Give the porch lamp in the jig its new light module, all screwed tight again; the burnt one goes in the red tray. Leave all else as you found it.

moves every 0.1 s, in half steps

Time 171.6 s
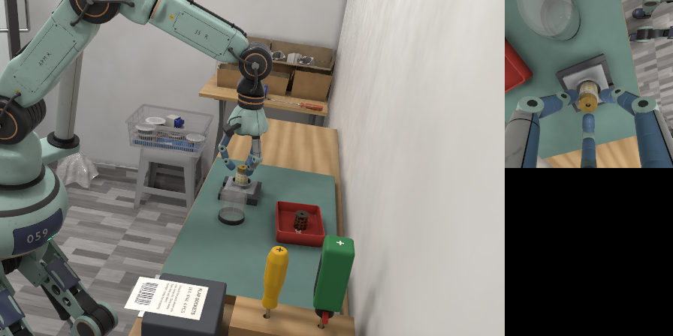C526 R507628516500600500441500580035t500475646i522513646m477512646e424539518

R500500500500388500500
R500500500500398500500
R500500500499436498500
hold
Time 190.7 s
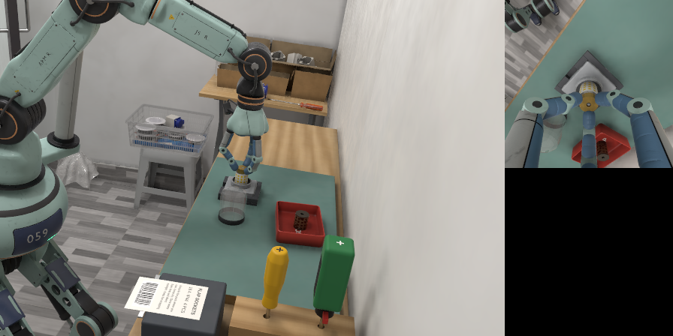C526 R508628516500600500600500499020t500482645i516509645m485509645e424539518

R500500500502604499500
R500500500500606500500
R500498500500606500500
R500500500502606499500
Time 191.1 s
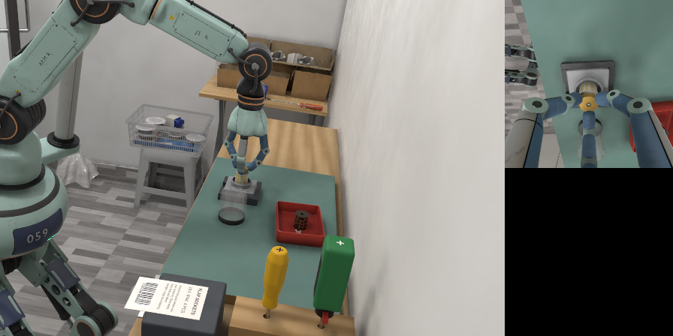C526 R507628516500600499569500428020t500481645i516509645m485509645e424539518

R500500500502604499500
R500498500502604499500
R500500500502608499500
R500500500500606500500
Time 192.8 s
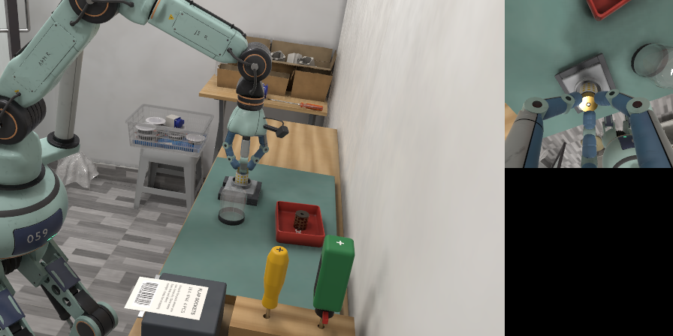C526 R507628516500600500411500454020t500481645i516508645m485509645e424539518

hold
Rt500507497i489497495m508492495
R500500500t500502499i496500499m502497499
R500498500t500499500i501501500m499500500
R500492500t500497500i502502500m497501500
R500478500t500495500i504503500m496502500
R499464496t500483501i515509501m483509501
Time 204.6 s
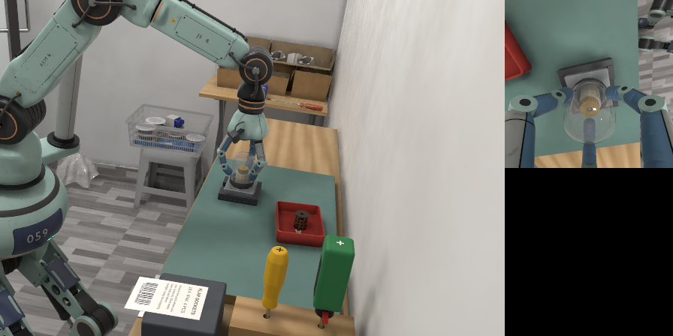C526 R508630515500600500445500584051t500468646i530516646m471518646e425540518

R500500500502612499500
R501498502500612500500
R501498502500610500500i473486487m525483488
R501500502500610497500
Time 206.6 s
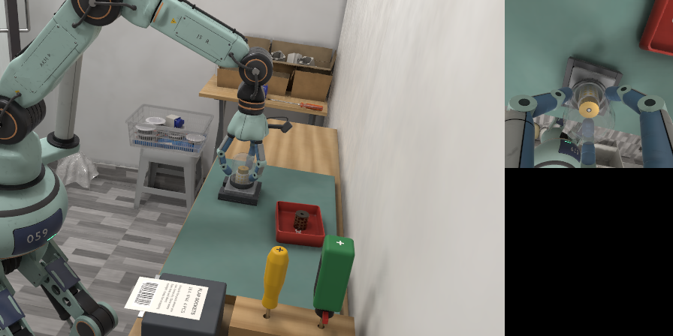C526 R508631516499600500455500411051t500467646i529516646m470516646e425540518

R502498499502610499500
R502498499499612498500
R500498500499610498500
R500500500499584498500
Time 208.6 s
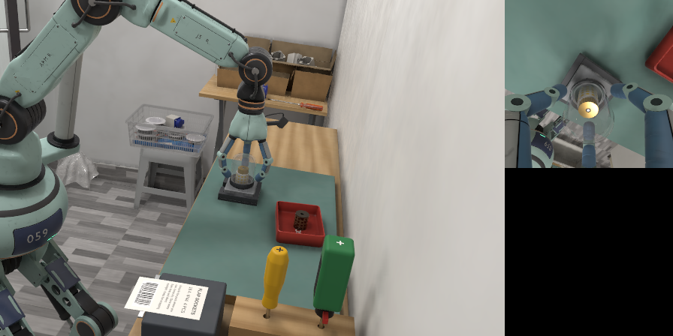C526 R508630515500600500504500400066t500459646i536520647m464521646e425540518

R500500500498392501500
R500500500498390501500
R500500500498388501500
R499500498498390501500
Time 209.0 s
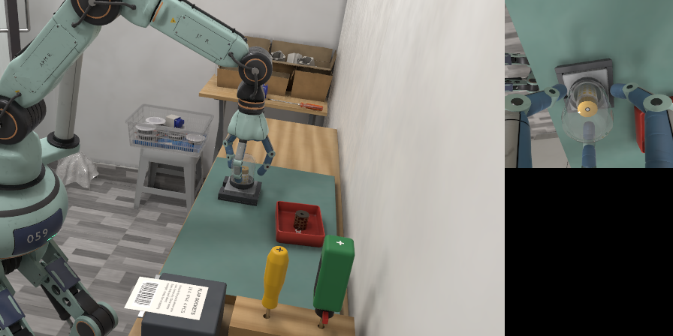C526 R508630515500600499576499436066t500459646i536520647m464521646e425540518

R500500500500390503500
R500500500500390503500
R500500500500392500500
R500500500500392500500
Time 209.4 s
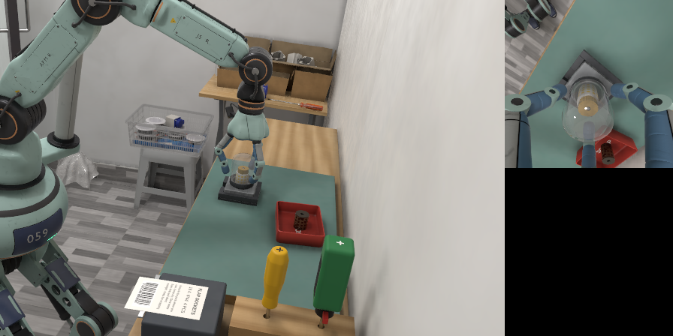C526 R508630515500600500599500512067t500459646i536520647m464521646e425540518

R500500500498388501500
R500500500498390501500
R500500500500390500500
R500500500500390500500
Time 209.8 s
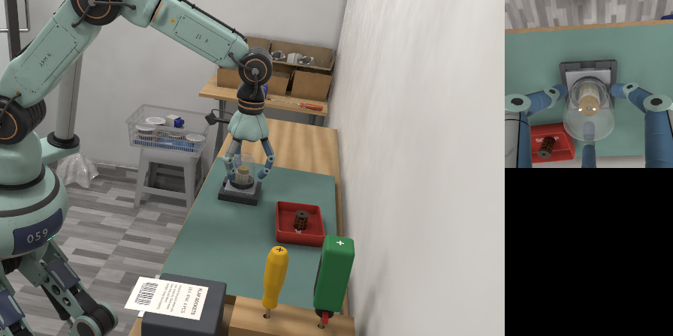C526 R508630515500600500558500582067t500459646i536520647m464521646e425540518

R500500500498390501500
R500500500498388501500
R500500500498390501500
R500500500500392500500
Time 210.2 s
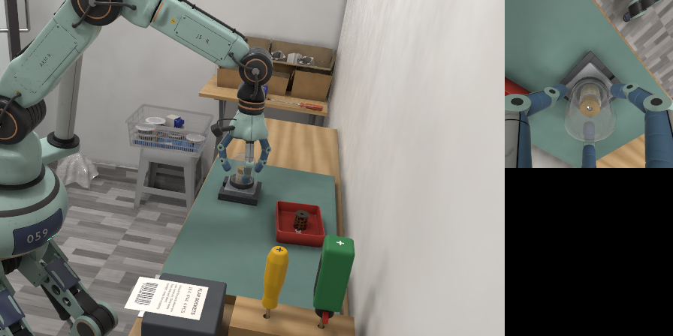C526 R508630515500600500478500598067t500459646i536520647m464521646e425540518

R500500500500390500500
R500500500498390501500
R500500500498390501500
R500500500500390500500
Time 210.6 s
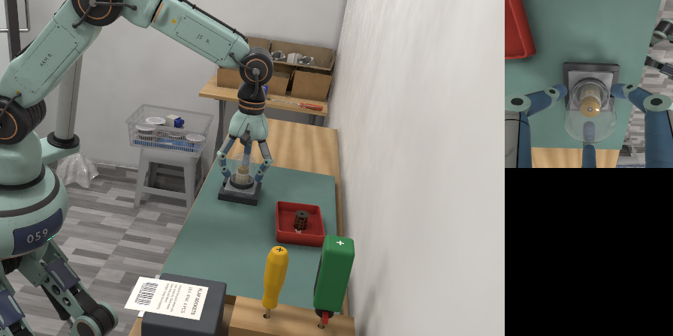C526 R508631515500600500413500550067t500459646i536520647m464521646e425540518

R500500500500414500500
R500500500500458500500
hold
hold
Rt500505500i495497500m505497500
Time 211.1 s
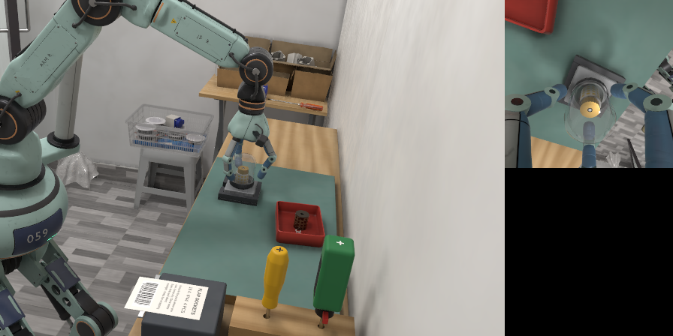C526 R508631515500600500403500523067t500459646i536520647m464521646e425540518

Rt500511500i489494500m510494500
Rt500511500m510494500
Rt500501500i497499499m502498499
R500500500t500506497i488493495m512493495
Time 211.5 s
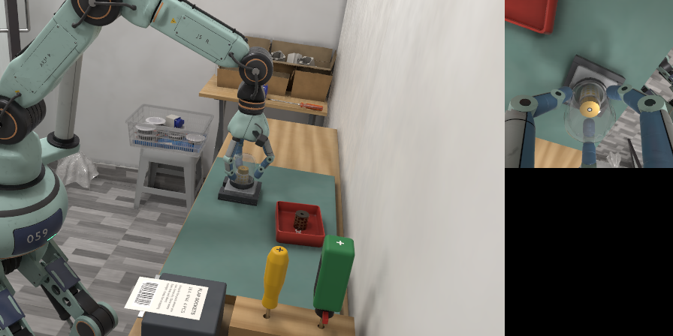C526 R508630515500600500403500523054t500466647i531517647m469518647e425540518

Rt500515494i478487490m522487490
R500500500499508498500t500519493i474485488m527485488
R500498500499544498500i474486488
R502498499500582500500m525485489
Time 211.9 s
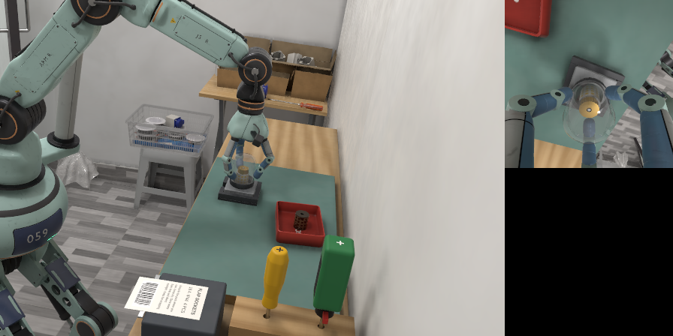C526 R508631515500600500407500536051t500467646i530515646m471517646e425540518

R502498499502600499500i474488488
R500498500502602499500
R500498500502604499500
R503500500500604500500
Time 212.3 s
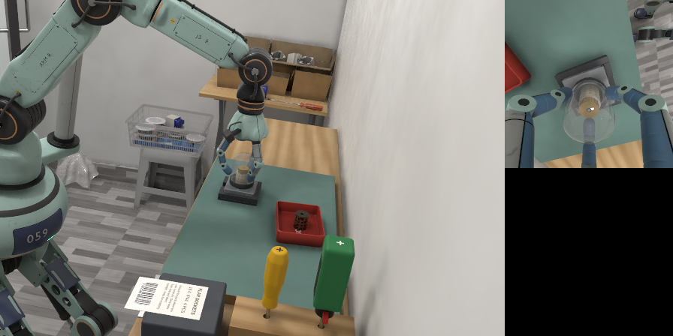C526 R508631515500600500457500590051t500467646i530516646m471517646e425540518

R503500500500604500500
R501498502502604499500
R500498500502604499500
R502500499502604499500
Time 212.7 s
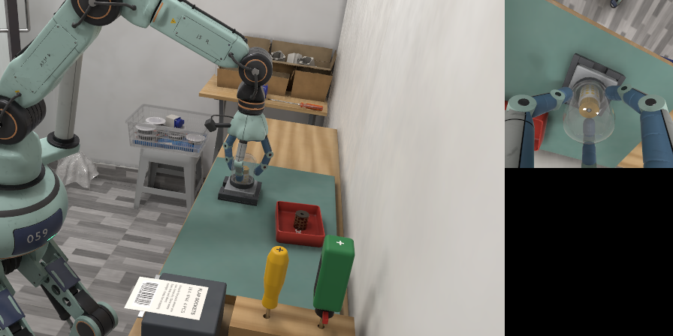C526 R508631515500600500533500594051t500467646i530516646m471517646e425540518

R502500499500604497500
R503498500499604498500
R503498500502604499500
R502500499502604499500
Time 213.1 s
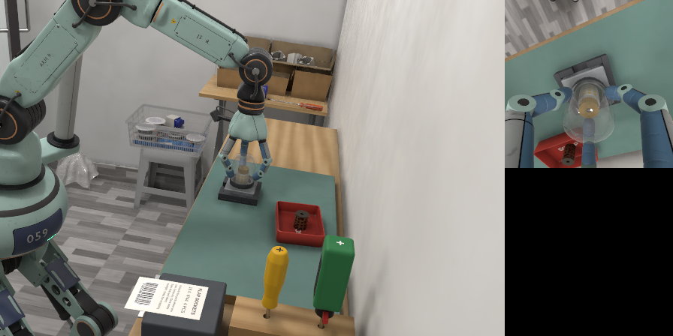C526 R508631515500600500590501543051t500467646i530515646m471517646e425540518

R502500499500604497500
R503498500500606497500
R503498500502604499500t500519493i474489489m524485489
R503498497502602499500
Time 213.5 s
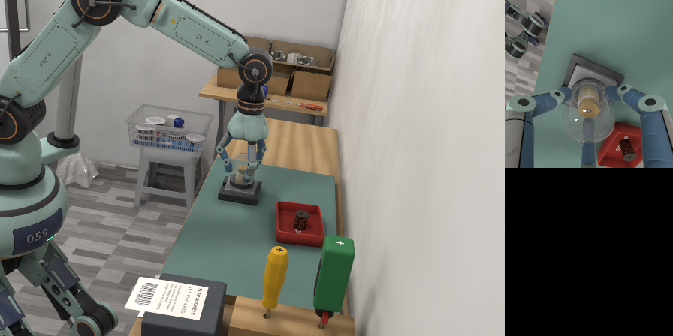C526 R508631516499600500594501466051t500467646i529515646m470517646e425540518

R503498497499602498500
R502500499499604498500
R502500499500606497500
R502498499500604497500
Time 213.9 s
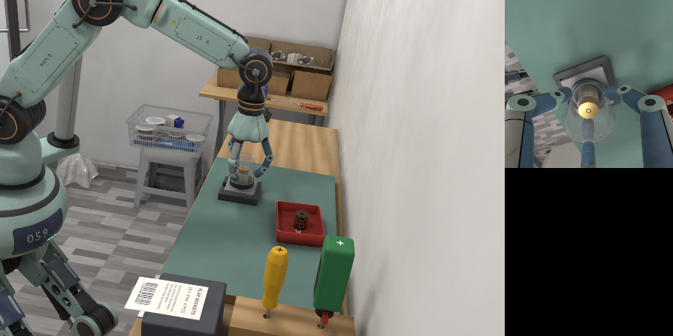C526 R508631515500600500543500410051t500466646i529516646m470516646e425540518

R502498499500604497500
R502498499500602500500
R502498499500604500500
R502498499499604498500
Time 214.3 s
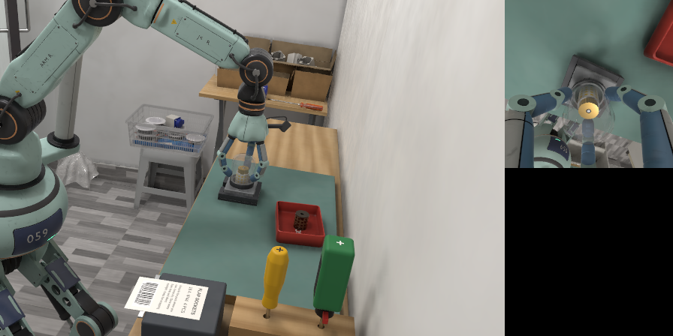C526 R508631515499600500467500406051t500467646i528516646m469516646e425540518

R500498500499602498500
R500498500500604497500
R502500499500604497500
R502500499500596500500
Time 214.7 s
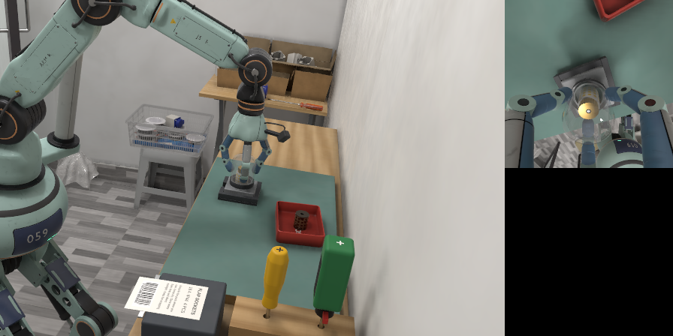C526 R508631515500600500410500457051t500467645i528516646m469516646e425540518

R500498500500560500500i476487489m526486488
hold
hold
hold
hold
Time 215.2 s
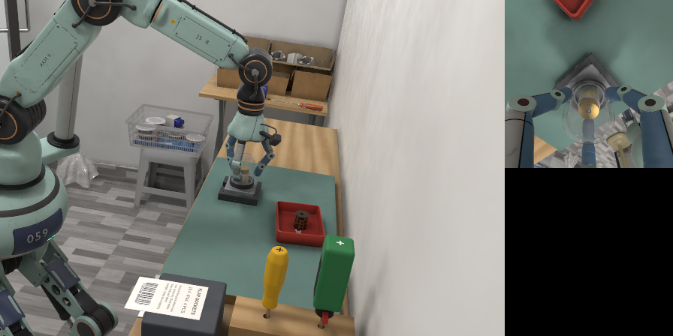C526 R508631515500600500402500482051t500467645i529516646m470517646e425540518

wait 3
Rt500510497i487493496m514493496
Rt500501500i499500500m501500500
R503498500500496500500t500498500i502501500m498501500
R502498499500484500500t500496500i503502500m497502500
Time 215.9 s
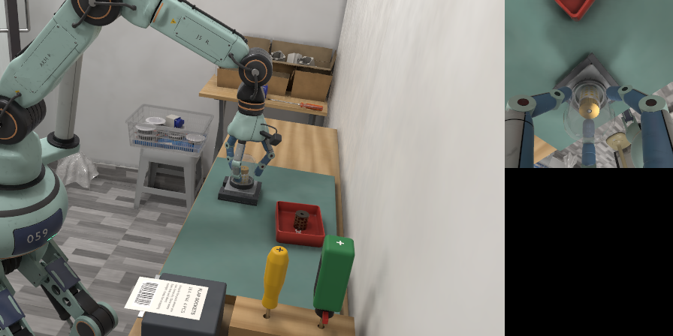C526 R508631515500600500402500480055t500466646i530518646m468518646e425540518

R500498500500448500500t500494500i505502500m496502500
R500500500498412501500i505502500m496502500
R500500500498394501500t500496501m498502500
R500500500500390500500
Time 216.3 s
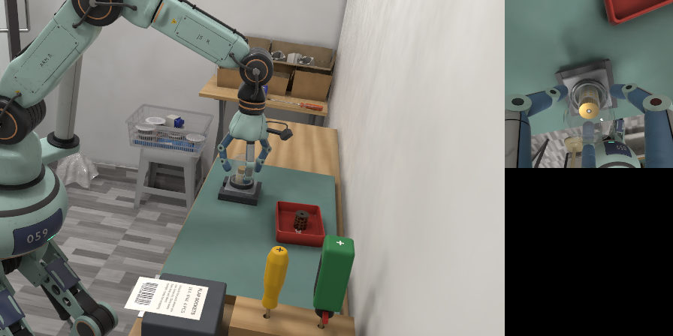C526 R508631515500600500428499430065t500460646i535520646m464520646e425540518

R500500500500390500500
R500500500500390500500
R500500500498390501500
R500500500498388501500
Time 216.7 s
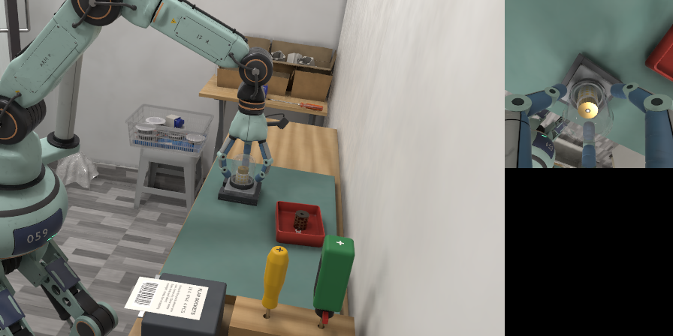C526 R508631515500600500503500400067t500458647i536520646m464521646e425540518

R500500500500388500500
R500500500500390500500
R500500500498392501500
R500500500498390501500
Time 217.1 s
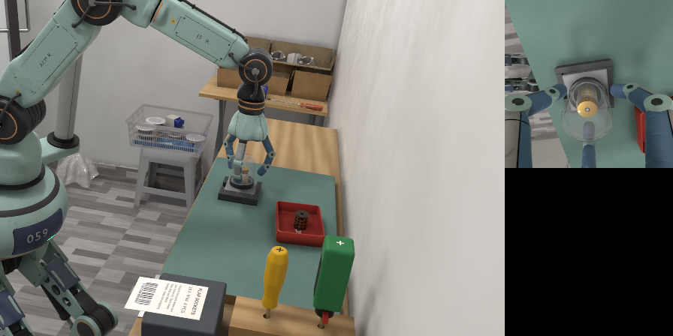C526 R508631515500600500576500435067t500458647i536520646m464521646e425540518

R500500500498390501500
R500500500500390500500
R500500500500390500500
R500500500498390501500
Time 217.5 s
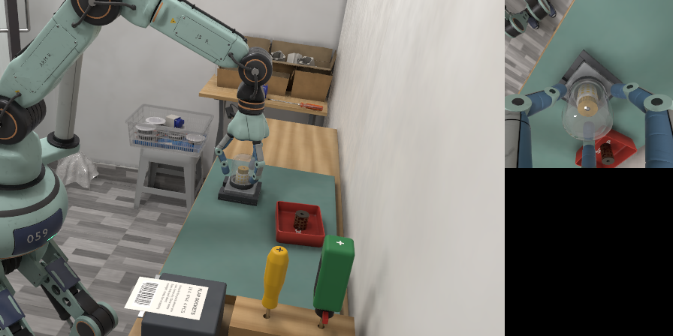C526 R508631515500600500599500513067t500458647i536520646m464521646e425540518

R500500500498390501500
R500500500498390501500
R500500500498390501500
R500500500498392501500
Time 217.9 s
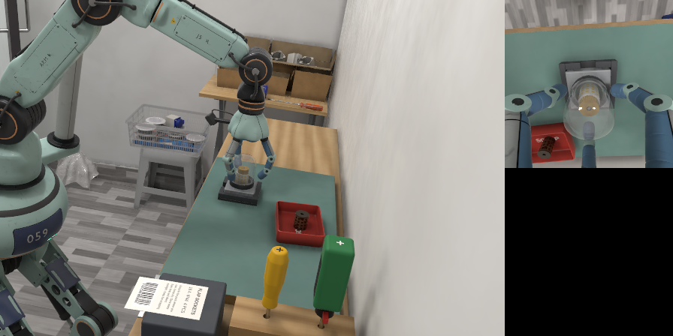C526 R508631515500600500558500582067t500458647i536520646m464521646e425540518

R500500500498390501500
R500500500500390500500
R500500500500390500500
R500500500498390501500
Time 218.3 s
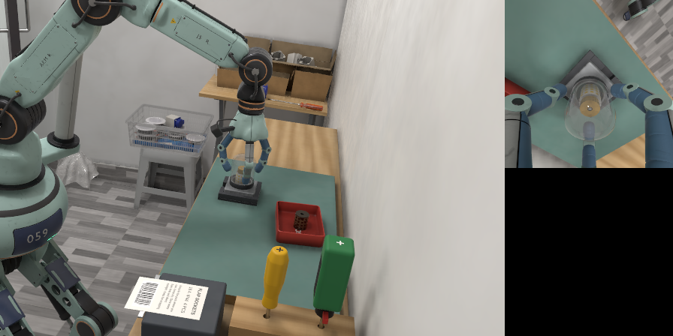C526 R508631515500600500479500598067t500458647i536520646m464521646e425540518

R500500500498390501500
R500500500498392501500
R500500500500388500500
R500500500500396500500
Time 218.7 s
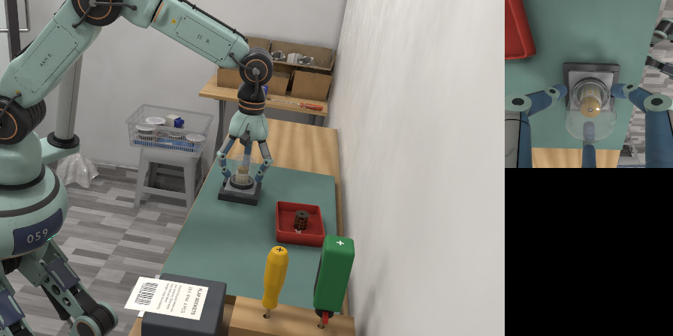C526 R508631515500600500413500550067t500458647i536520646m464521646e425540518

R500500500500436500500
R500500500500478500500
hold
hold
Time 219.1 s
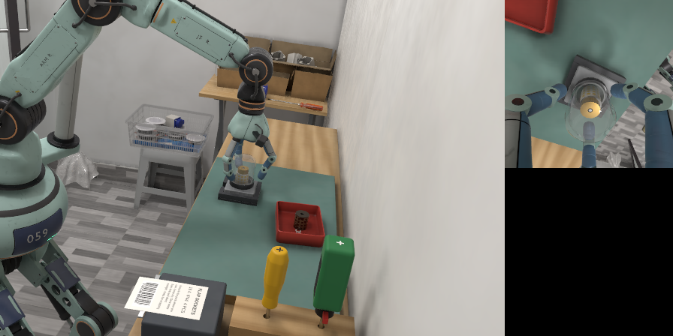C526 R508631515500600500403500523067t500458647i536520646m464521646e425540518

hold
hold
hold
R500502500
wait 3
Rt500512500i490495500m510494500
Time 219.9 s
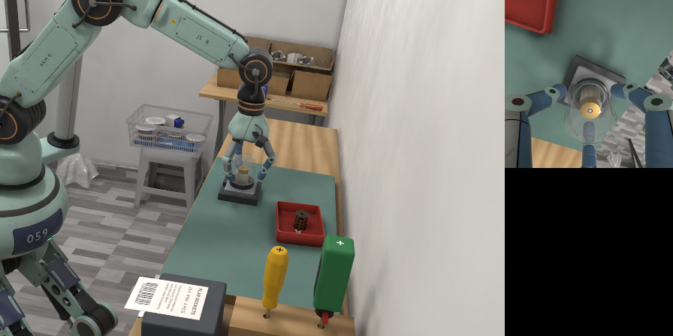C526 R508631515500600500403500523067t500458647i536520646m464521646e425540518

hold
Rt500511500i490495500m510494500
Rt500503498i494496498m507496498
Rt500511495i483490493m517490493
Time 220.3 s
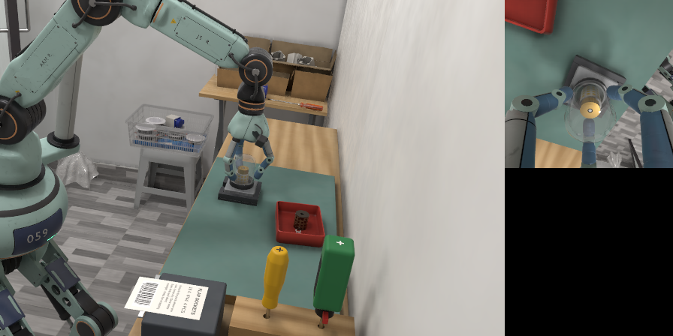C526 R508631515500600500403500523053t500467647i531517647m469518647e425540518

Rt500519491i474485487m527485487
R500500500500524500500
R500498500500568500500i474486488
R500498500500600500500
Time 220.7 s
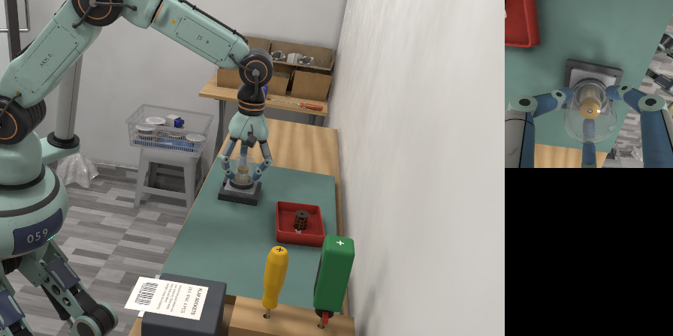C526 R508631515499600500416500554051t500468646i530516646m470517646e425540518

R500498500500608497500t500518493
R500498500500610497500i473487488
R500498500500610500500
R503500500500610500500
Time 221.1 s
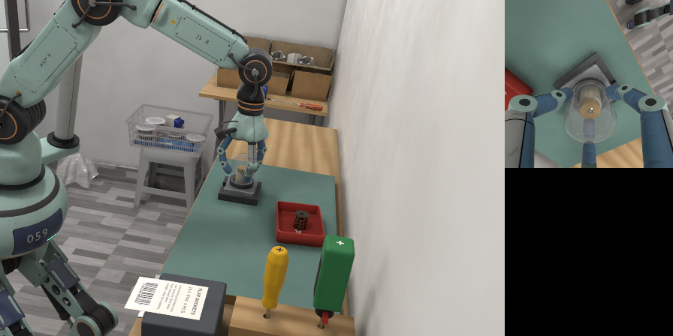C526 R508631515500600500483500598051t500468646i530516646m471517646e425540518

R503500500502610499500
R500498500502610499500
R502500499502610499500
R503500500502610499500
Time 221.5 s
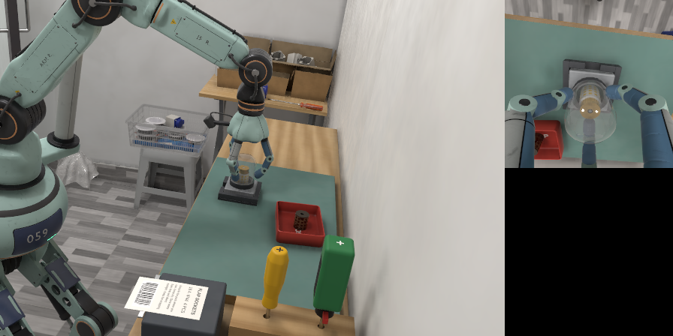C526 R508631515500600500561500579051t500468646i531516646m471517646e425540518

R503498500500610497500i472489488m524485488
R503500500499608498500
R503500500500608500500
R504500499502610499500
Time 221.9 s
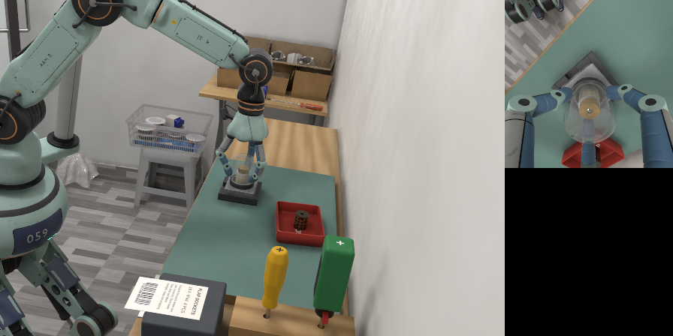C526 R508631516499600500599501510051t500467646i530516646m470516646e425540518

R503500497500610497500
R502500499500610497500
R502500499500608497500
R503498497500610497500
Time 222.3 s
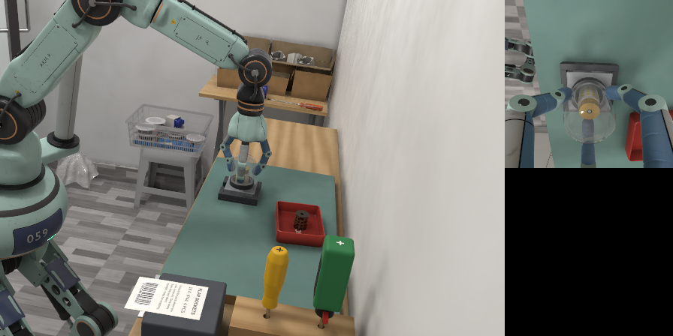C526 R508631516500600500575500434051t500467646i530516646m470516646e425540518

R503498497500612497500
R503500497502610499500
R502500499500608500500
R502498499499610498500m527488488
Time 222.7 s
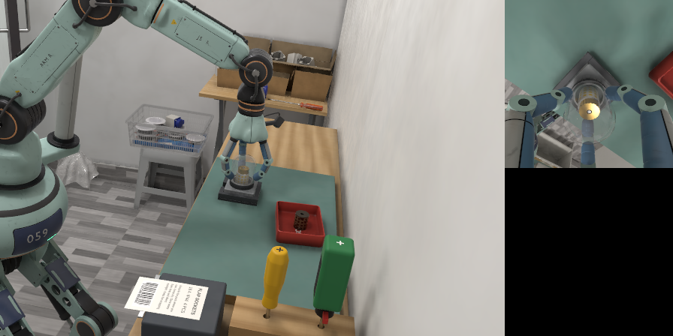C526 R508631516499600500501500400051t500467646i529516646m469516646e425540518

R502498499500610497500
R502498499500610497500
R502498499500608500500
R502500499500586500500i472491488m524485488
